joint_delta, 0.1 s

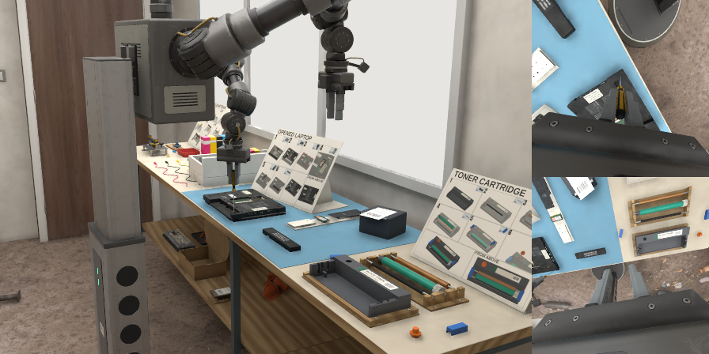R joints 128 40 -124 123 -69 20 -12, 449 -291 1241, 0 0 -100, -1 -100 0, 30. L joints 83 21 -125 122 -60 -24 -132, 355 178 956, 0 0 -100, -67 74 0, 14. Torso joints 930. Base. Camera -498 -1609 1457, 47 85 -24, 88 -48 0

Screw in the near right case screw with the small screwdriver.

R500500500500500500501500 L484512520508478485796486 B500500500
